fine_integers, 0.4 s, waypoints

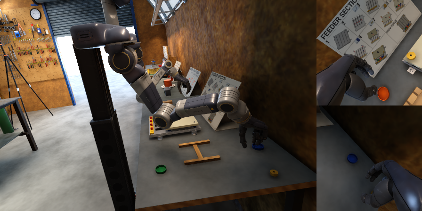R 529 -351 103, 0 0 -100, 97 26 0, 37, tips 15 21 125, 24 73 126, 6 72 125, -10 40 66, -21 39 59. L 404 348 143, 0 0 -100, -94 34 0, 27, tips 15 -26 124, 24 -68 126, 6 -68 125, -10 -41 66, -21 -39 59. Base. Camera 189 -948 519, 1 94 -33, 99 -5 -14
52868,-35092,10314,-19090,-24907,25,3655,1477,2104,12452,2407,7275,12584,602,7244,12534,-1025,3986,6559,-2143,3930,5929,40378,34843,14272,17973,-25749,-58,2683,1467,-2587,12421,2403,-6773,12576,645,-6767,12500,-1017,-4052,6635,-2114,-3933,5948,0,0,0

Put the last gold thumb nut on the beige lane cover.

57690,-42610,5433,-19178,-24940,65,3654,1470,2124,12451,2409,7269,12586,604,7266,12599,-1036,3985,6527,-2116,3930,5935,40375,34810,14286,17971,-25749,-62,2668,1456,-2616,12415,2405,-6768,12578,642,-6809,12490,-1025,-4044,6553,-2116,-3942,5900,-17,8,1
